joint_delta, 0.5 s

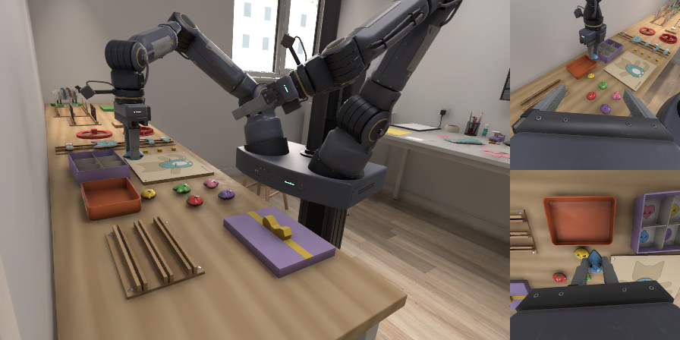R joints 12 46 36 79 134 -74 42, 549 -161 897, 0 0 -100, -14 -99 0, 25. L joints -14 -2 -11 131 59 33 70, 392 76 1021, 45 -72 -53, -87 -49 -6, 110. Torso joints 451. Base. Camera 869 554 1115, -70 -64 -32, -69 72 7

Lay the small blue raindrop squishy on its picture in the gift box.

R636452500504512513361499 L500500500500500499501500 B500500500
